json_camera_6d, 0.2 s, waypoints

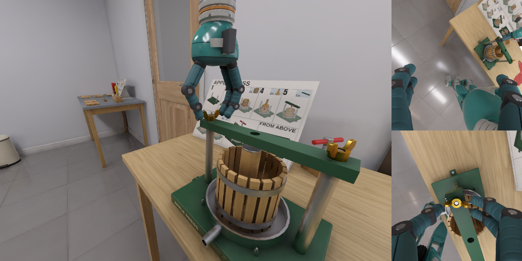R 35 -40 290, 0 93 37, 90 -16 40, 44, tips 0 -31 145, 12 30 146, -12 30 146. L -401 -221 1, 33 70 64, 94 -29 -16, 126, tips 0 75 145, 12 -74 147, -12 -74 147. Base. Head 4 21. Camera 279, 0 -93 -36
{"right": {"position": [0.035, -0.040, 0.290], "rotation": [-0.429, -0.332, 0.840, 0.903, -0.160, 0.398], "gripper": 0.044, "thumb": [0.000, -0.031, 0.145], "index": [0.012, 0.030, 0.146], "middle": [-0.012, 0.030, 0.146]}, "left": {"position": [-0.401, -0.221, 0.001], "rotation": [-0.076, -0.655, 0.752, 0.942, -0.295, -0.161], "gripper": 0.126, "thumb": [0.000, 0.075, 0.145], "index": [0.012, -0.074, 0.147], "middle": [-0.012, -0.074, 0.147]}, "base": [0.000, 0.000, 0.000], "head": [0.076, 0.368]}

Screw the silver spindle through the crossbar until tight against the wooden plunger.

{"right": {"position": [0.036, -0.061, 0.282], "rotation": [-0.429, -0.332, 0.840, 0.903, -0.160, 0.398], "gripper": 0.037, "thumb": [0.000, -0.026, 0.144], "index": [0.012, 0.026, 0.145], "middle": [-0.012, 0.026, 0.145]}, "left": {"position": [-0.401, -0.221, 0.001], "rotation": [-0.076, -0.655, 0.752, 0.942, -0.295, -0.161], "gripper": 0.126, "thumb": [0.000, 0.075, 0.145], "index": [0.012, -0.074, 0.147], "middle": [-0.012, -0.074, 0.147]}, "base": [0.000, 0.000, 0.000], "head": [0.076, 0.368]}
